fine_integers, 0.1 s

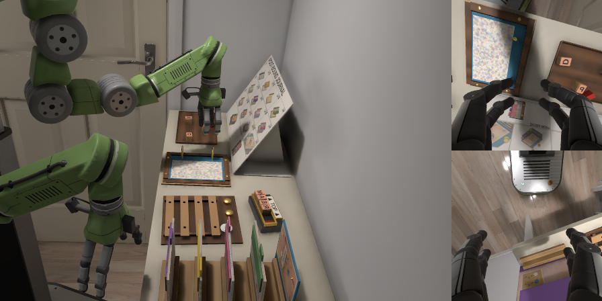R 376 -95 101, 0 0 -100, 0 100 0, 126, tips 18 -74 147, 18 74 147, -18 74 147, -18 -74 147. L 368 508 109, 2 0 -100, -54 84 -2, 44, tips 18 30 146, 18 -30 147, -18 -29 147, -18 30 147. Base. Camera 715 -569 743, -21 82 -54, 95 30 8
37635,-9482,10095,0,-31396,7,12610,1842,-7386,14666,1842,7367,14672,-1842,7368,14672,-1842,-7368,14672,36812,50815,10882,-8753,29931,-144,4376,1833,2992,14632,1842,-2984,14662,-1842,-2949,14653,-1842,2965,14653,0,0,0

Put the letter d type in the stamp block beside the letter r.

37622,-9468,10101,-1,-31400,6,12610,1842,-7381,14669,1842,7362,14675,-1842,7362,14675,-1842,-7362,14675,32204,54707,8785,-7882,30366,-25,4447,1833,3083,14629,1842,-2993,14656,-1842,-2981,14660,-1842,3030,14640,-1,-4,1
